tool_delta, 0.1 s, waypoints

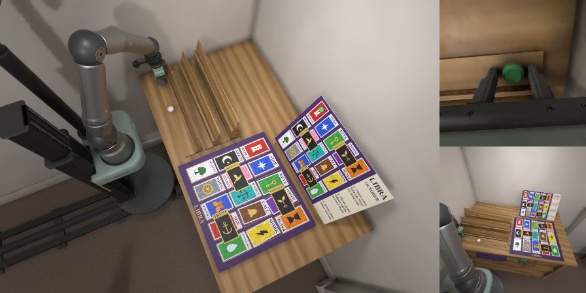R -299 1038 799, 0 100 0, -38 0 92, 44. Camera 1860, 0 92 38, 100 0 0

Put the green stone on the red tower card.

R500500499500500500479
